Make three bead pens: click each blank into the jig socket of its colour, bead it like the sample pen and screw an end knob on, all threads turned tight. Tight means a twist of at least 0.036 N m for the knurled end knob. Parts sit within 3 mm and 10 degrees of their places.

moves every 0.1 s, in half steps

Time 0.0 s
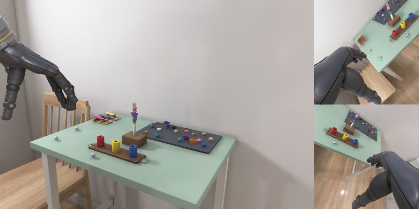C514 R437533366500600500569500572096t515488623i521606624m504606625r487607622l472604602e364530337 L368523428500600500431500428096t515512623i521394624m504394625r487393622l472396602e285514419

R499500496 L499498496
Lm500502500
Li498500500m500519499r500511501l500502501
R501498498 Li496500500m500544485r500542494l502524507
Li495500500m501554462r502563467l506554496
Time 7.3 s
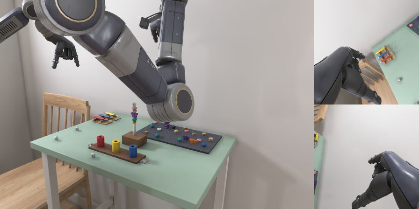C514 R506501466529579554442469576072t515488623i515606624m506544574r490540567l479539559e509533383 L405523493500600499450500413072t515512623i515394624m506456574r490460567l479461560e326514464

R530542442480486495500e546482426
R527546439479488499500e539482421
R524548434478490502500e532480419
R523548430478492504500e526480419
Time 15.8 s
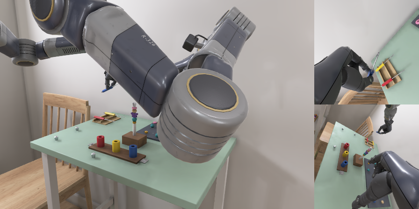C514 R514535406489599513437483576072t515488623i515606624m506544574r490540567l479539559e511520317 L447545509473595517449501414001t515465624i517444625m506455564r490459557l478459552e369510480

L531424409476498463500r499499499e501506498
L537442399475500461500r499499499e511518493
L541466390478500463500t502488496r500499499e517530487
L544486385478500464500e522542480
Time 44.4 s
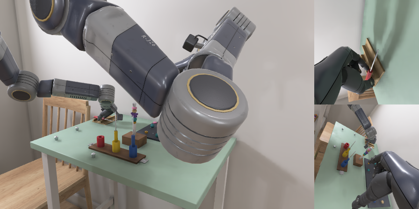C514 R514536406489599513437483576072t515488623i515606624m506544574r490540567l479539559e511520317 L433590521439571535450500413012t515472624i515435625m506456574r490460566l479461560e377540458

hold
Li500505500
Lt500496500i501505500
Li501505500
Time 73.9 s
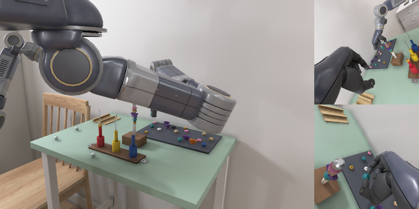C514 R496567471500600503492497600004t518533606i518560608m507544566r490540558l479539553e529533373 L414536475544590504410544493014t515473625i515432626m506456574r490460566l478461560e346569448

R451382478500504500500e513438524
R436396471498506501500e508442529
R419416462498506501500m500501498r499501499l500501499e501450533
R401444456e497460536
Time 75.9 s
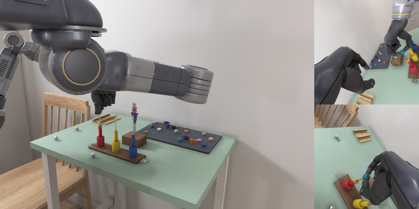C514 R448564450499600502500498600004t518533606i518560608m507545562r490543556l478542550e522523396 L414536475544590504410544493014t515473625i515432626m506456574r490460566l478461560e346569448

R499556498e499522490
R501550498
R499528498
R499508498
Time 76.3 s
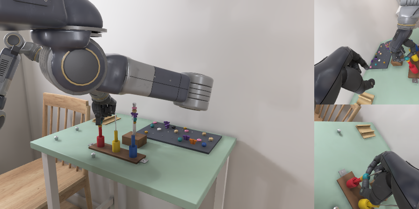C514 R448572450499600502500498600004t518533606i518560608m507545562r490543556l478542550e522528394 L414536476544590504410544493014t515473625i515432626m506456574r490460566l478461560e346569448

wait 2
Rt500503498i501494497
Rt500501499i500498499
Rt500499500i500501500
Rt500497501i500502500
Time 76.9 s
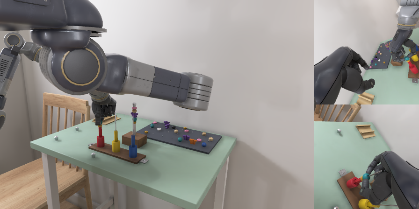C514 R448572450499600502500498600005t518533606i518561608m507545562r490543556l478542550e522528394 L414536476544590504410544493014t515473625i515432626m506456574r490460566l478461560e346569448

Rt500496501i500503500
Rt500496500i500504500
Rt499497500i499505500m500499505r500500503l500498504
Rm500498507r500499504l500499503
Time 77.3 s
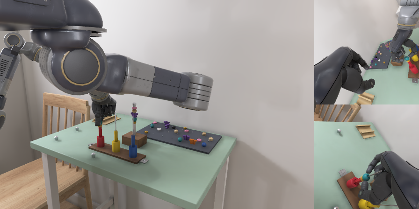C514 R448572450499600502500498600012t518528607i518565608m507545564r490543557l478541551e522528394 L414536476544590504410544493014t515473625i515432626m506456574r490460566l478461560e346569448

Rt500499500m500499508r500498507l501498505
Rm499500506r500499504l501499502
R501494498m499500504r500501503l500500502
R501470498m500500503r500500502l500500502
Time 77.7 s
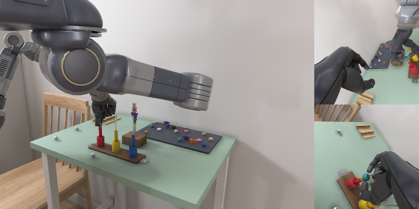C514 R448572450499600502500498600013t517527607i517567608m506543572r490541563l478540556e522527394 L414536476544590504410544493014t515473625i515432626m506456574r490460566l478461560e346569448

R501442498r500500502
R501424498l500500502e502456514
R510420499r500499501
R537436507499502498500r500499501l501500502
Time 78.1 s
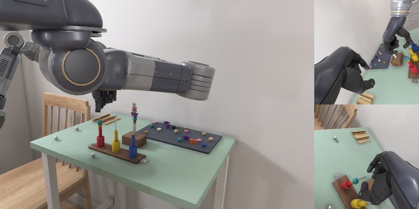C514 R450557451500600503500497600013t517527607i517567608m506543574r490541565l478540558e523520395 L414536476544590504410544493014t515473625i515432626m506456574r490460566l478461560e346569448

R568456513500504500500r500499501
R596472518500506500500
R615482521500506500500e535502414
R622492521500506500500
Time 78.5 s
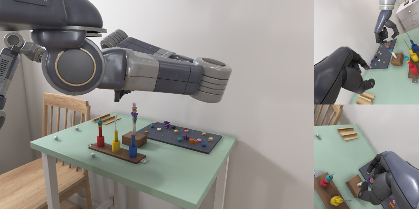C514 R469550455500600502504498600013t517527607i517567608m506543574r490540566l479540559e530518381 L414536476544590504410544493014t515473625i515432626m506456574r490460566l478461560e346569448

R620502522500508500500
R616520523500508500500
R611538522500508500500e505524449
R607556519499508498500
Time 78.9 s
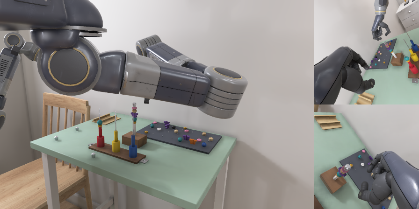C514 R494554460499600502509498600013t517527607i517567608m506543574r490540566l479540560e532523367 L414536475544590504410544492014t515473625i515432626m506456574r490460566l478461560e346569448

R600568519501506498500
R591578517502506499500
R587584516500506500500e490538484
R585584517499508498500e490532492
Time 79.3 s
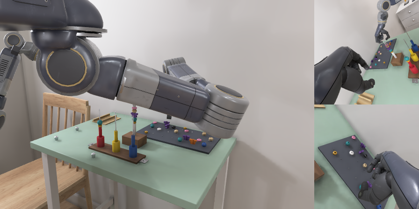C514 R515571464499600501514499599013t517527607i517567608m506543574r490540566l479540560e531531362 L414536475544590504410544493014t515473625i515432626m506456574r490460566l478461560e346569448

R581580518501508498500e488534501
R568568515e489528505
R553552511502504499500e492518508
R528528505
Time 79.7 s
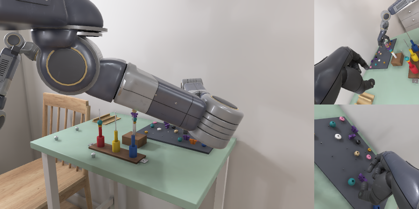C514 R531586467500600502518498598013t517527607i517567608m506543574r490540566l479540560e529537362 L414536475544590504410544493014t515473625i515432626m506456574r490460566l478461560e346569448

hold
hold
hold
hold
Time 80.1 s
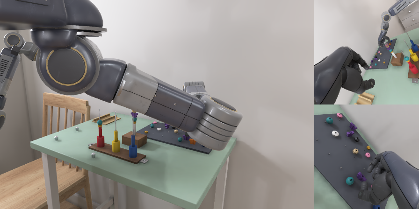C514 R532587468500600502519498598013t517527607i517567608m506543574r490540566l479540560e528537362 L414536475544590504410544493014t515473625i515432626m506456574r490460566l478461560e346569448

hold
hold
R496498501
hold
hold
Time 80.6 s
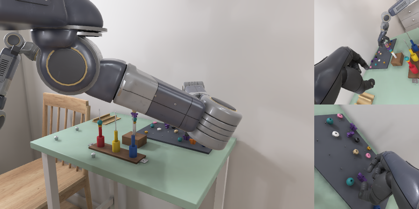C514 R532587468500600502518498598013t517527607i517567608m506543574r490540566l479540560e528537363 L414536475544590504410544493014t515473625i515432626m506456574r490460566l478461560e346569448

R499498498
hold
R500506500t500501499i500498499
R499518504t500504499i501496498m500500499r500500499l500500499
R499526504t500501500i500499500m499500500r500500501l500499500
R499528502t500503499i500498499m500500499r500500499l500500499
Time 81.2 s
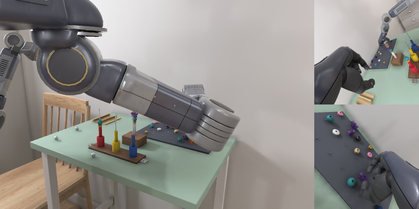C514 R532591469500600502518498598010t517529606i518565607m506543574r490540566l479539559e528539363 L414536475544590504410544493014t515473625i515432626m506456574r490460566l478461560e346569448

R498520501t500501501i500500501m500500501r500500501l500500501
Rt500501500i500498500m500501500r500501500l501500500
R499500498t500498501i500501501m500500501r500500501l500500501
Rt500499500i500500501
Ri500500501
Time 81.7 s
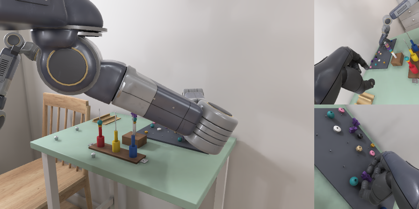C514 R532594469500600502518498598010t517529606i518565608m506543574r490540566l479539560e527540364 L414536475544590504410544493014t515473625i515432626m506456574r490460566l478461560e346569448

Rt500505500i500495500
Ri501494499
Ri501494499
Rt500502500i501495500
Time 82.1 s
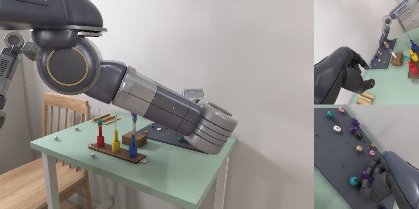C514 R532594469500600502518498598002t517534606i519558608m506543574r490540566l478539560e527540364 L414536475544590504410544493014t515473625i515432626m506456574r490460566l478461560e346569448

Ri500495500
Rt500502500i500495500
Rt500499499i500499499
Rt501502498i501497498m500500498r500500498l501500498
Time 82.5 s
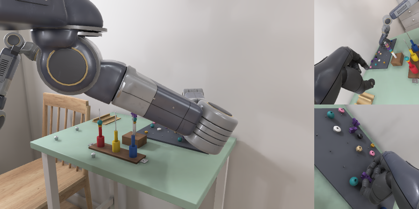C514 R532593469500600502518498598000t517534607i518556609m506543574r490540566l478539560e527540364 L414536475544590504410544493014t515473625i515432626m506456574r490460566l478461560e346569448

Rt501505497i501495496m500500497r500500497
Rm500500497r500500497l501500497
R498488499t500506497i501494497m500500497r500500497
R496466499m500500497r500500497l500500497
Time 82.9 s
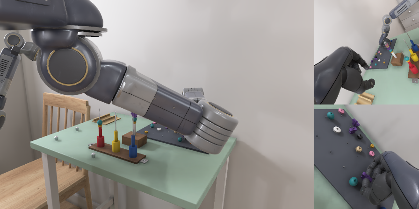C514 R532592469500600502518498598000t517535606i519555608m506543570r490540562l479539557e527540364 L414536475544590504410544493014t515473625i515432626m506456574r490460566l478461560e346569448

R489444497m500500497r500500497e513472501
R475426492t501506498m500500497r500500497l500500498e516464498
R462410489m500500497r500500497l500501498e516460498
R451398488500502500500e516454504
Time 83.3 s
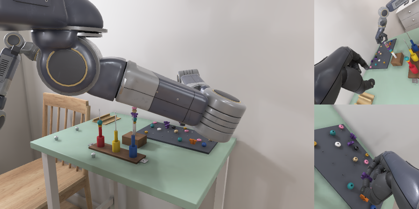C514 R526575468501600503519497598000t517535606i519555608m507543566r491540559l479540554e530533363 L414536475544590504410544493014t515473625i515432626m506456574r490460566l478461560e346569448

R444392486m500500497r500501498l500501498e515448508
R440392485498502501500e512446515
R431400483e508448523
R419414482498502501500m500501499r499501499l500501499e505452528
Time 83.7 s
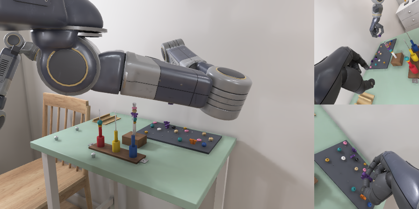C514 R512553464501600502520498598000t517535606i519555608m507543564r491541557l478541552e533522365 L414536475544590504410544493014t515473625i515432626m506456574r490460566l478461560e346569448

R403434478e503458528
R392454475500502500500e499464535
R385472473m500501499r500502499e494474547
R381490474501502502500e488476557
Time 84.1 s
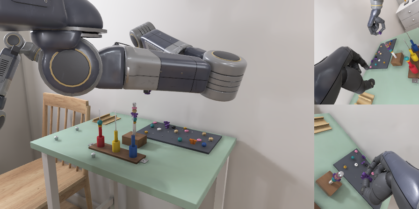C514 R488544459501600502522497598000t517535606i519555608m507545563r490542556l478542551e533514373 L414536475544590504410544492014t515473625i515432626m506456574r490460566l478461560e346569448

R379504474499502502500
R381512472498502501500
R383520471500502500500
R387522472
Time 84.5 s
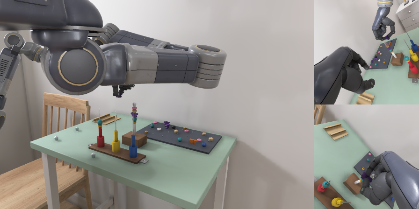C514 R463547454501600502524497597000t517535606i519555608m507545562r490543556l478542551e527511390 L414536475544590504410544493014t515473625i515432626m506456574r490460566l478461560e346569448

R401524477e452494583
R423522481498502501500e456492568
R451514486
R479506491
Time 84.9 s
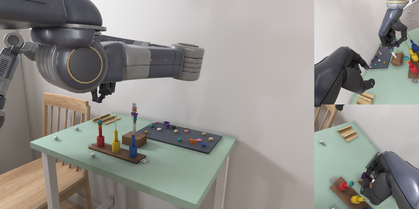C514 R448551450501600502524498597000t517535606i519555608m507545562r490543556l478542551e518509405 L414536476544590504410544492014t515473625i515432626m506456574r490460566l478461560e346569448

R497502497
hold
hold
hold
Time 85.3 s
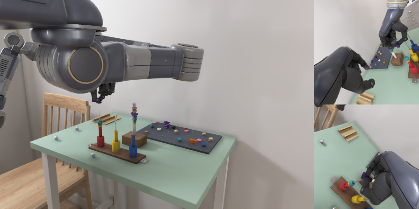C514 R448551450501600502524498597000t517535606i519555608m507545562r490543556l478542551e517510405 L414536475544590504410544493014t515473625i515432626m506456574r490460566l478461560e346569448

R499514498
R499528498
R501530498
R501528498
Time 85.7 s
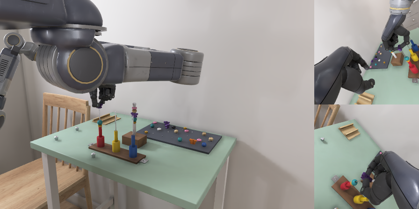C514 R448557451501600501524498597000t517535606i519555608m507545562r490543556l478542551e517513405 L414536476544590504410544493014t515473625i515432626m506456574r490460566l478461560e346569448

R501532498
R501540498
R499544498e505520495
R499540498e501514498
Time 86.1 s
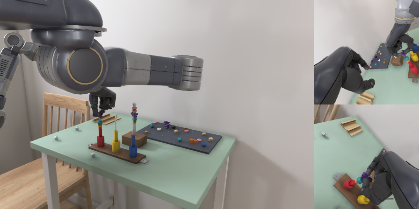C514 R448566451501600501524498597000t517535606i519555608m507545562r490543556l478542551e518517404 L414536475544590504410544493014t515473625i515432626m506456574r490460566l478461560e346569448

R499524498
hold
hold
hold
hold
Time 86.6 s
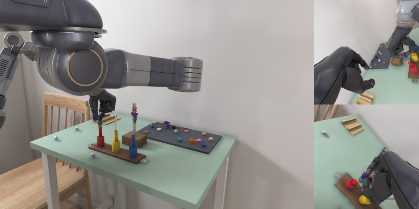C514 R448568451501600502524498597000t517535606i519555608m507545562r490543556l478542551e518518404 L414536475544590504410544493014t515473625i515432626m506456574r490460566l478461560e346569449

hold
R501500498
hold
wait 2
Rt501503499i501497498
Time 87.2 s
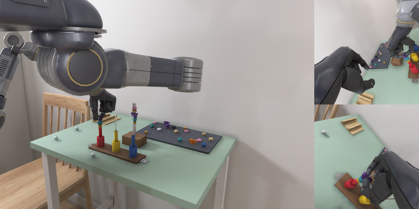C514 R448568451501600502524498597000t517535606i519555608m507545562r490543556l478542551e518518403 L414536476544590504410544493014t515473625i515432626m506456574r490460566l478461560e346569449

Rt499500500i500499500
Rt500498500i500502500
Rt500497501i499503500
Rt500496500i499504500
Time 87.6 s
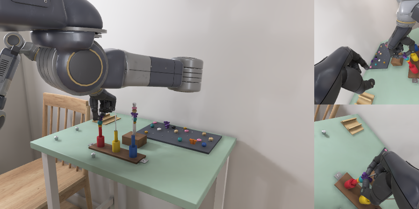C514 R449568451501600502524498597003t517533606i519557608m507545562r490543556l478542551e518518403 L414536476544590504410544493014t515473625i515432626m506456574r490460566l478461560e346569449

R501500498t500493501i499509500m500499503r500499502l500499501
Ri499509500m500499506r500497503l500500503
Rt500497500r500498506l500499504
Rm500500506r500499504l501497504
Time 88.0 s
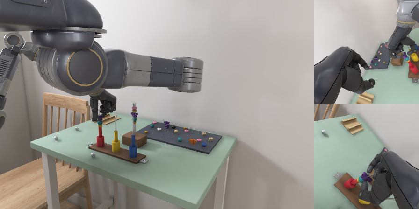C514 R449568451501600502524498597014t517526607i517567608m507544568r490540560l478541554e518518403 L414536476544590504410544493014t515473625i515432626m506456574r490460566l478461560e346569449

Rm500500506l501498504
R499482498r500500502l501499504
R499454496m500500503r500500502
R508434500r500500502
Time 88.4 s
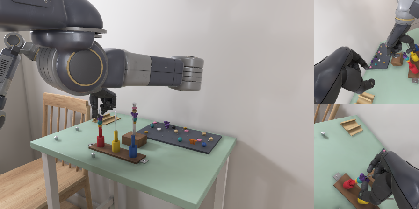C514 R449564450501600502524498597014t517526607i517567608m507544574r490540563l479539559e518516404 L414536476544590504410544493014t515473625i515432626m506456574r490460566l478461560e346569449

R522432504r500500502e518464483
R549446512500498500500r500500502e532472458
R582466521e549488427
R607480527500496500500
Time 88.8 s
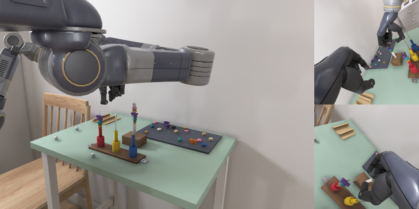C514 R459552454501600502523498597014t517526607i517567608m507544574r490540566l479539559e524511395 L414536475544590504411544492014t515473625i515432626m506456574r490460566l478461560e346569448

R618484531
R620490532502496499500
R620492532502496499500e525510423
R620500532500496500500
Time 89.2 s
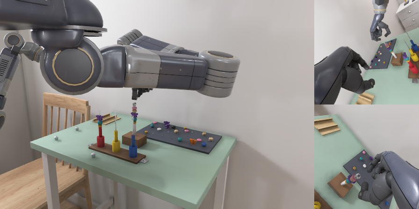C514 R485550461500600502520498598014t517526607i517567608m507544574r490540566l479539559e532513376 L414536475544590504410544493014t515473625i515432626m506456574r490460566l478461560e346569448

R618514533500496500500
R614532532
R609546529502496499500e501530473
R605558528e498530484
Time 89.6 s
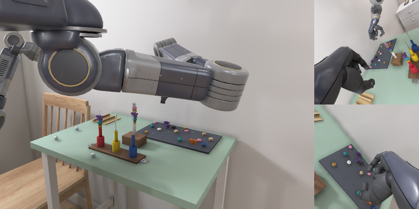C514 R510556468500600502518498598014t517526607i517567608m507544574r490540566l479539559e533519368 L414536475544590504410544493014t515473625i515432626m506456574r490460566l478461560e346569448

R598570526502496499500
R596576526
R594578527499496498500
R592576525499496498500
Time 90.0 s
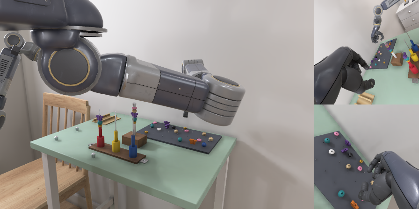C514 R532572474499600502515498599014t517526607i517567608m507544574r490540566l479539559e531527369 L414536475544590504410544493014t515473625i515432626m506456574r490460566l478461560e346569448

R590576526501496498500
R583570523501496498500e483522544
R567558519
R543536513
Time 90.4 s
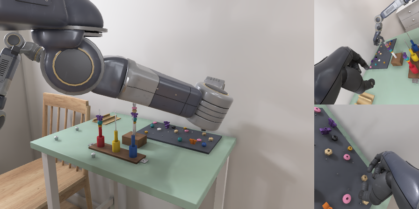C514 R551587479500600502513498599014t517526607i517567608m507544574r490540566l479539559e528533378 L414536475544590504410544493014t515473625i515432626m506456574r490460566l478461560e346569448

R514516507
hold
hold
R498498501500498500500
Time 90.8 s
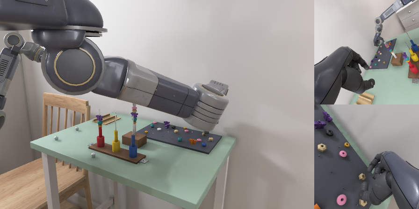C514 R553589480500600502513498599014t517526607i517567608m507544574r490540566l479539559e527533379 L414536475544590504410544493014t515473625i515432626m506456574r490460566l478461560e346569448

hold
R498498499500500500500
R498504501500500500500
R499516504500496500500
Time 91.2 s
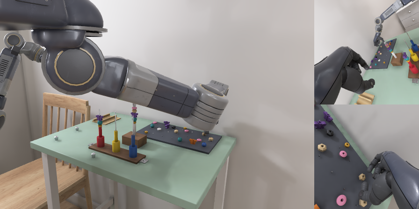C514 R553590480500600502512498599014t517526607i517567608m507544574r490540566l479539559e526534380 L414536475544590504410544493014t515473625i515432626m506456574r490460566l478461560e346569448

R498526507
R499526504
R498520501
hold
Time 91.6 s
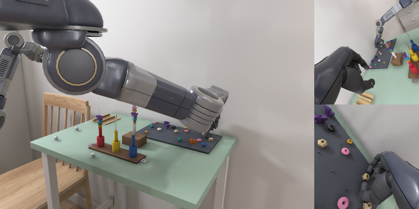C514 R553595482500600502510498599014t517526607i517567608m507544574r490540566l479539559e524536383 L414536476544590504410544493014t515473625i515432626m506456574r490460566l478461560e346569448

hold
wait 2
Rt501505500i501495500
hold
Ri500495500
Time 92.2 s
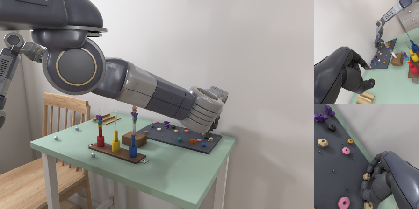C514 R553595482500600502510498599009t518530607i518564608m507544574r490540566l479539559e524536383 L414536475544590504410544493014t515473625i515432626m506456574r490460566l478461560e346569448

Rt500502500i500495500
Ri501495500
Rt500502500i501495500
Rt500500499i500499499
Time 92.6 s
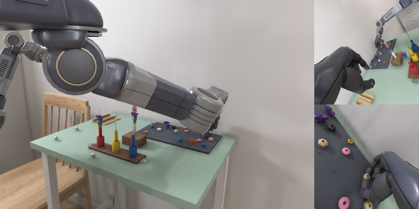C514 R553595482500600502510498599005t518531607i519559608m507544574r490540566l479539559e524536383 L414536475544590504410544493014t515473625i515432626m506456574r490460566l478461560e346569448

Rt500502498i500497498m500500498r500500498l500501498
Rt501505497i501495497m500500497r500500497l501500497
Rm500500497r500500497l501500497
R497486497t500506498i501493497m500500497r500500497l501500497
